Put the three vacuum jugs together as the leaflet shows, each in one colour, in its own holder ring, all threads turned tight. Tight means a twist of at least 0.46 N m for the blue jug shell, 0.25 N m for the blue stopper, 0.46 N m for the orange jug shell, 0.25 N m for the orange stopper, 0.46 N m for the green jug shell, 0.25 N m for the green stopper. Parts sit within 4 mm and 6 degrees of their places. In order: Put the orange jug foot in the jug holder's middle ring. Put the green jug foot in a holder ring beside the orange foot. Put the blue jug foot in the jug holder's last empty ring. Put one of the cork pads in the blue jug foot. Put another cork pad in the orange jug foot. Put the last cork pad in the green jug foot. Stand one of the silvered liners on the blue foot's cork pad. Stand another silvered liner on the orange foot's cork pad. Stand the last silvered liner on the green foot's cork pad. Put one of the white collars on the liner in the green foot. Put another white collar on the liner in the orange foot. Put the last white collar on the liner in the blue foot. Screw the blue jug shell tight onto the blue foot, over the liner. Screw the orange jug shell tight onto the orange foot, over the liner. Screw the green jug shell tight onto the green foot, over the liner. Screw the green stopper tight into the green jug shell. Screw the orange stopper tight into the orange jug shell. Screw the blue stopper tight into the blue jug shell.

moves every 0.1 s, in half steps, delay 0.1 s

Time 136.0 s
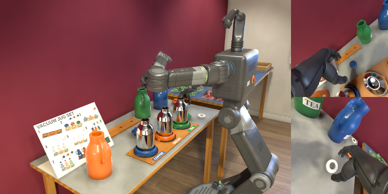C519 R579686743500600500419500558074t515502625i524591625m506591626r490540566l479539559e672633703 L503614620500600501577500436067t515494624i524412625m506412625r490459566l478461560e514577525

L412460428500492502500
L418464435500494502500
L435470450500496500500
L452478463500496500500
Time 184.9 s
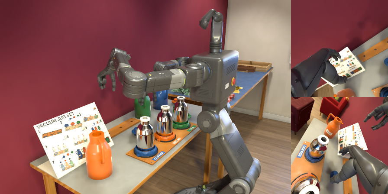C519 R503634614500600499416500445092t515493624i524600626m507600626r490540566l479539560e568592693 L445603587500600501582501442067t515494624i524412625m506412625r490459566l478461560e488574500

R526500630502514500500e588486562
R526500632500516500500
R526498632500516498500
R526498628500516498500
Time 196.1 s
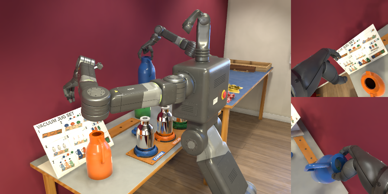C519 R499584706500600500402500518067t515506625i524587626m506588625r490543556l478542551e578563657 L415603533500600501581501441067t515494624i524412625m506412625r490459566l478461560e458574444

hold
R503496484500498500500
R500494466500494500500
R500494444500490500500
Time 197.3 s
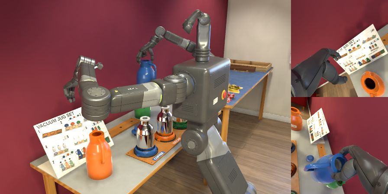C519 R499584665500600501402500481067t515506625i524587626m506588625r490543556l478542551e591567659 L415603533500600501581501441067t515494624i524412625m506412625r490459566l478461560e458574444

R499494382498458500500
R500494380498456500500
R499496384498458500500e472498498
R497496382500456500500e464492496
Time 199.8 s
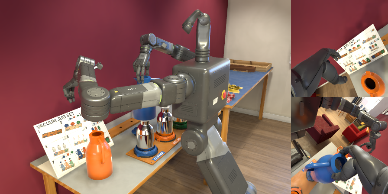C519 R497588576500600500462500408067t515506625i524587626m506588625r490543556l478542551e555567650 L415604533500600501581501441067t515494624i524412625m506412625r490459566l478461560e458574445

Ri497476497m501476496
R504496502
hold
hold
hold
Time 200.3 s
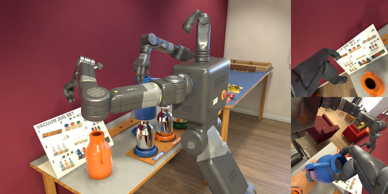C519 R497588576500600500462500408067t515506625i524587626m507588626r490543556l478542551e556567650 L415604533500600501581501441067t515494624i524412625m506412625r490459566l478461560e458574445

Re508484502
Re516458501
R506496500e526436500
Re528430496
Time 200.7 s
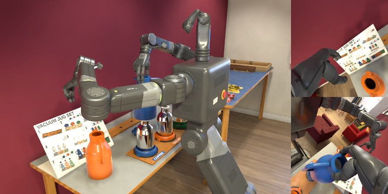C519 R497588576500600500462500408067t515506625i524587626m507588626r490543556l478542551e557563650 L415603533500600501581501441067t515494624i524412625m506412625r490459566l478461560e458573445

Re529430492
Re525432488
Re523434483
Re521434479
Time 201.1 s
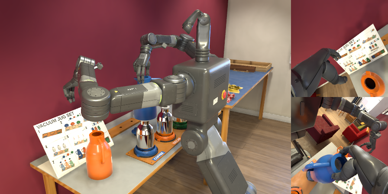C519 R497588576500600500462500408067t515506625i524587626m507588626r490543556l478542551e563549649 L415603533500600501581501441067t515494624i524412625m506412625r490459566l478461560e458574445

Re520436475
Re516444475
hold
hold
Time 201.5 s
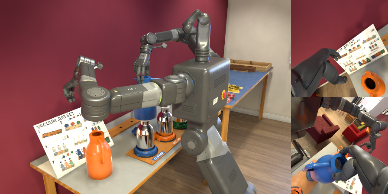C519 R497588576500600500462500408067t515506625i524587626m507588626r490543556l478542551e567536644 L415604533500600501581501441067t515494624i524412625m506412625r490459566l478461560e458574445

hold
R502510502500496500500e496502500
R504524502500490500500e490512503
R504538500500484500500e482524507
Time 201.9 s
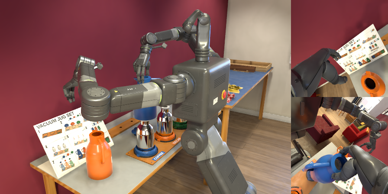C519 R497589576500600500463500407067t515506625i524587626m507588626r490543556l478542551e567535644 L415604533500600501581501441067t515494624i524412625m506412625r490459566l478461560e457574445

R504546500500480500500e475532508
R504558500500472500500e467540508
R504566502500466500500e462548506
R502572502500460500500e456556503
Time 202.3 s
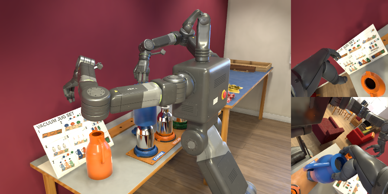C519 R497599576500600500477500403067t515506625i524587626m507588626r490543556l478542551e562542645 L415603533500600501581501441067t515494624i524412625m506412625r490459566l478461560e458574445

R504574500500454500500e452558499
R504574500500452500500t505544490e452558495
R504574500500454500500e454556491
R504574500500460500500e457552487
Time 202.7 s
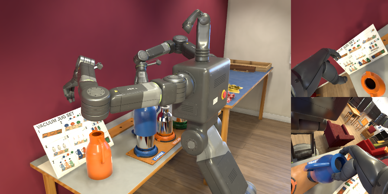C519 R497615577500600500508500400067t515505625i524587626m507588626r490543556l478542551e553554645 L415603533500600501581501441067t515494624i524412625m506412625r490459566l478461560e458574445

R504572500500464500500e461546486
R504564502500472500500e471540488
R504556500500480500500e475536488
R502546500e484528493
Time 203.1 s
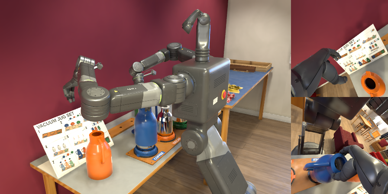C519 R497631577501600500533500406067t517505625i524587626m507588626r490543556l478542551e545564643 L415604533500600501581501441067t515494624i524412625m506412625r490459566l478461560e458574445

R502536500500496502500e490520495
R504526500t502545490m500477495
R504516500
R504506500
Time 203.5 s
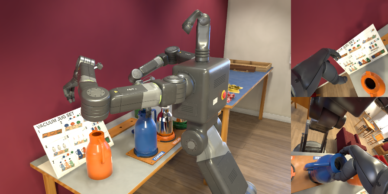C519 R497640577500600500538500407067t517505625i524587626m507588626r490543556l478542551e543569642 L415604533500600501581501441067t515494624i524412625m506412625r490459566l478461560e458574445

hold
hold
Re500512502
Re506532506
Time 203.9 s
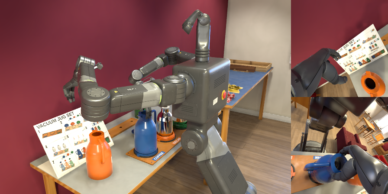C519 R497641577500600500538500407067t516505625i524587626m507588626r490543556l478542551e543569642 L415603533500600501581501441067t515494624i524412625m506412625r490459566l478461560e457574445

Re506552506
Re508560506
Rt501545490e510564505
R502500500502502500500e508562500
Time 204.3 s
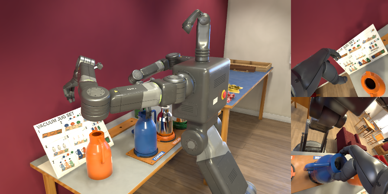C519 R497641577500600500538500407067t516505625i524587626m507588626r490543556l478542551e544578644 L415604533500600501581501441067t515494624i524412625m506412625r490459566l478461560e458574445

R502500500500518500500e518542507
R504500498500540500500
R504500498500566500500
R502500498500586502500
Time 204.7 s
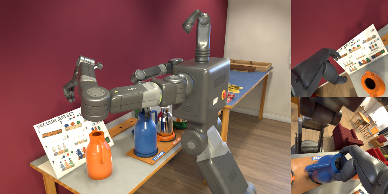C519 R497641577500600501519500402067t513505624i524586626m507588626r490543556l478542551e548587646 L415603533500600501581501441067t515494624i524412625m506412625r490459566l478461560e458574445

R502500500500594502500e556478532
R502500500500590502500t506545490
R502500500500584500500
R500500500500578500500e523468513
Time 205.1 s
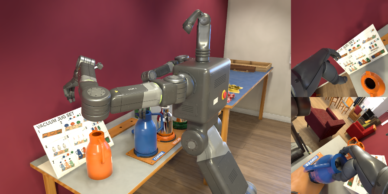C519 R497641576500600500458500409067t513505624i524586626m507588626r490543556l478542551e559583652 L415603533500600501581501441067t515494624i524412625m506412625r490459566l478461560e458574445

R502500500500576500500
R502502500500576500500
R502502502500582500500
R502500502500588500500e475534486
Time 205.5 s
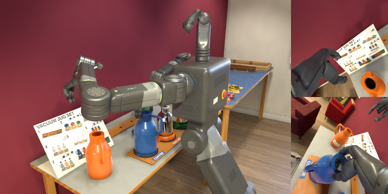C519 R497641576500600500417500444067t513505624i524586625m507588626r490543556l478542551e562580654 L415604532500600501581501441067t515494624i524412625m506412625r490459566l478461560e458573444

R502500502500596500500t507544490m499476495
R500500502500602500500
R500500502502608500500e413540444
R502500502502608498500
